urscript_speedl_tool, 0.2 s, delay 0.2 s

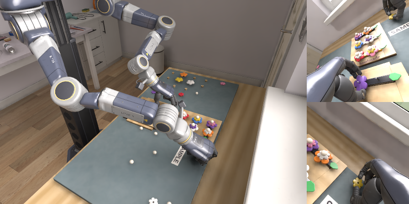R 151 589 453, 7 98 16, 95 -1 -30, 10, tips 18 29 106, 18 64 108, 7 43 66, -10 40 58, -21 40 53. L 37 566 711, 1 100 2, -98 1 18, 35, tips 15 -21 124, 24 -72 125, 7 -71 125, -10 -43 58, -21 -41 53. Base. Camera 614, -2 60 80, 100 3 0

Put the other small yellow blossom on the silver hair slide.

speedl(in_tool([0.105, -0.100, -0.046, 0.01, 0.00, -0.11]), a=5) # right
rq_move(233) # right
set_thumb([0.000, 0.000, 0.000]) # right
set_index([0.000, 0.000, 0.000]) # right
set_middle([0.000, -0.004, 0.010]) # right
set_ring([0.000, 0.000, 0.000]) # right
set_little([-0.001, -0.002, 0.009]) # right
speedl(in_tool([-0.007, -0.003, -0.046, 0.00, 0.00, 0.02]), a=5) # left
rq_move(137) # left
set_thumb([0.000, 0.016, 0.001]) # left
set_index([0.000, -0.011, 0.000]) # left
set_middle([0.000, -0.011, 0.000]) # left
set_ring([0.000, 0.000, 0.000]) # left
set_little([0.000, 0.000, 0.000]) # left
set_base([0.000, 0.000, 0.00])
